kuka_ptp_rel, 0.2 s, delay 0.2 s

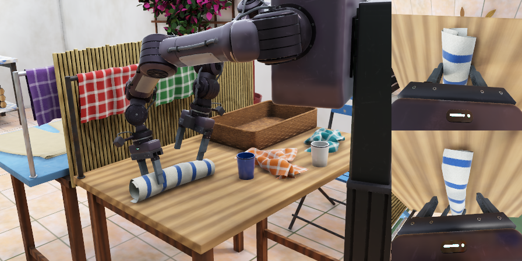R joints 97 24 -121 108 -44 -13 96, 452 -15 103, 22 25 -94, -94 30 -14, 95. L joints 83 3 -122 49 -76 24 29, 510 106 40, -29 10 -95, 91 -30 -30, 62. Torso joints 787. Camera -248 1131 583, 48 -83 -29, -87 -49 -5

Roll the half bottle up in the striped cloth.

L: PTP_REL {A1 -0.05, A2 0.22, A3 0.05, A4 0.26, A5 0.09, A6 -0.17, A7 0.07}
L: GRIP(51.8)
